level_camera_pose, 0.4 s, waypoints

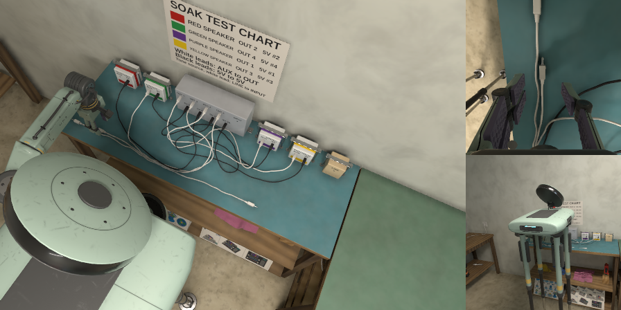R -424 1162 664, -3 100 1, 42 0 91, 52. Base. Camera 1225, 6 90 43, 100 -7 0
R394790416497600501542500591052 B500500500

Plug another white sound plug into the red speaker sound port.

R394794416497600502542500591020
